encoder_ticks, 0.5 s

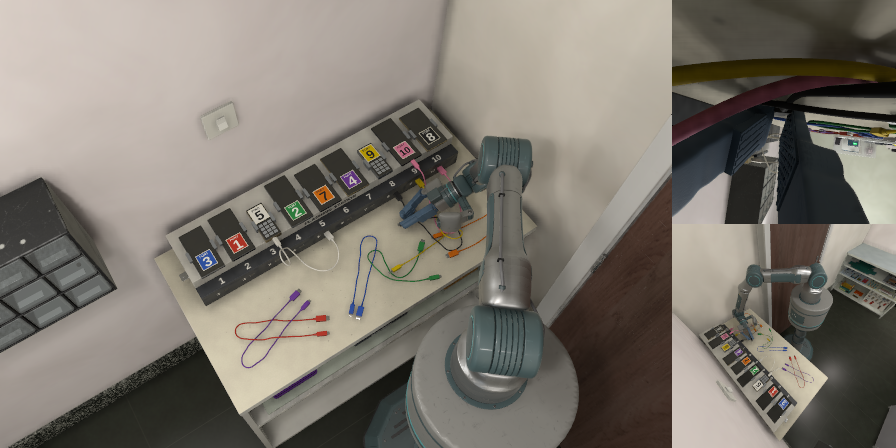R joints 41 85 73 -127 -74 29, 522 -174 819, 18 86 -47, -95 27 13, 10. Torso joints 346. Base. Camera -120 429 2403, 42 -24 -88, -55 -84 -3
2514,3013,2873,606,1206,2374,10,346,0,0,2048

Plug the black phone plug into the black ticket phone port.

2514,2973,2914,607,1210,2371,0,346,0,0,2048
